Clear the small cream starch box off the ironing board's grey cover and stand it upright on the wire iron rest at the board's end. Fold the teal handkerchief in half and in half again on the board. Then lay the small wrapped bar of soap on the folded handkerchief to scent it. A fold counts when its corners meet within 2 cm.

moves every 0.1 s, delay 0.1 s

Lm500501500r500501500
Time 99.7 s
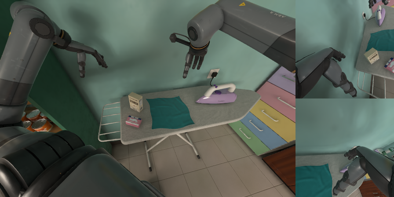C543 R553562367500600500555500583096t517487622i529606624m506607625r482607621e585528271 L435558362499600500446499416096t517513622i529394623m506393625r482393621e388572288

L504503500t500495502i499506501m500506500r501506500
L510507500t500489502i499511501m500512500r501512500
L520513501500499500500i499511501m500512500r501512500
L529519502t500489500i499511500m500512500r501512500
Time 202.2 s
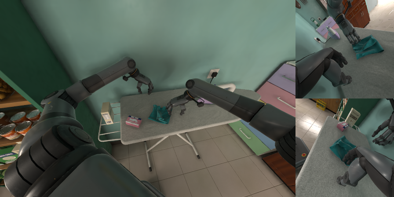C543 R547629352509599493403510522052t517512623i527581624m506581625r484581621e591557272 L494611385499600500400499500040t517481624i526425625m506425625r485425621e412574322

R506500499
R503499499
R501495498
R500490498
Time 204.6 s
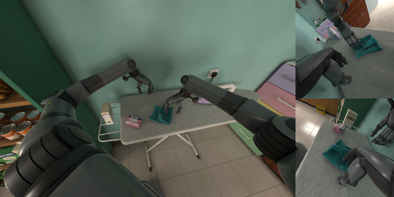C543 R540628355507598484403510522052t517512623i527581624m506581625r484581621e580558277 L494612385499600500400499500040t517481624i526425625m506425625r485425621e412574322

R490500503
R493499502
R496498500
R500496500
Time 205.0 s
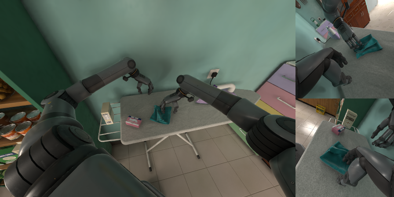C543 R536628356507598484403510522052t517512623i527581624m506581624r484581621e577559279 L494612385499600500400499500040t517481624i526425625m506425625r485425621e412574322

R502494500
hold
R500498499
hold
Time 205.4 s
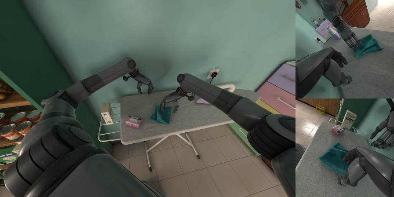C543 R536627356507598484403510522052t517512623i527581624m506581625r484581621e578558279 L494612385499600500400499500040t517481624i526425625m506425625r485425621e412574322

hold
R497501500502500500500
R494503500504499499500
R493503500
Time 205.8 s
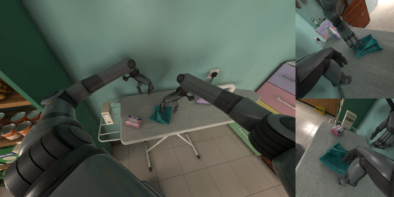C543 R536627356507599485403510522052t517512623i527581624m506581625r484581621e578558278 L494612385499600500400499500040t517481624i526425625m506425625r485425621e412574322

R493502500
R490501502500500501500
R487501503501500502500
R484501503502500502500
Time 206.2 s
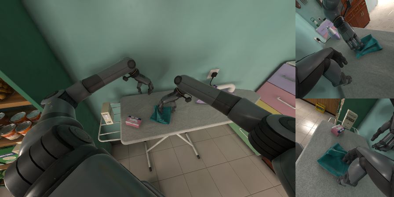C543 R532628357508599487403510522052t517512623i527581624m506581625r484581621e577558279 L494612385499600500400499500040t517481624i526425625m506425625r485425621e412574322

R483501503502500502500
R482501503502500502500
R483500504501500502500e489500504
R482500504501500502500e489499503
